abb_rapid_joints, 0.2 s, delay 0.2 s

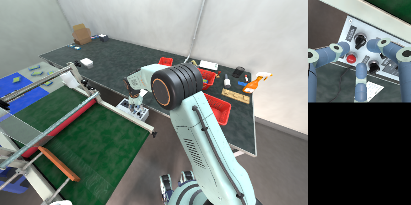R joints -26 39 80 -5 53 -18, 507 262 125, 0 0 -100, 68 73 0, 32, tips 0 -25 147, 23 7 146, -19 14 146. Torso joints 241. Base. Head -7 50. Camera 51 200 734, 64 -8 -77, -13 -99 0
MoveAbsJ [-26.5,39.4,79.7,-5.3,52.7,-17.7], vmax, fine, tool0;
g_MoveTo 32.4;
Set_thumb [0.0,-24.8,146.6];
Set_index [22.7,7.0,146.4];
Set_middle [-19.2,14.5,146.5];
Set_torso [240.8];
Set_base [0.0,0.0,0.0];
Set_head [-7.5,50.1];

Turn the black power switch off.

MoveAbsJ [-26.9,29.4,88.1,-5.3,54.5,-17.4], vmax, fine, tool0;
g_MoveTo 43.8;
Set_thumb [0.0,-30.3,146.8];
Set_index [25.8,14.9,146.8];
Set_middle [-25.7,15.4,146.3];
Set_base [0.0,0.1,0.0];
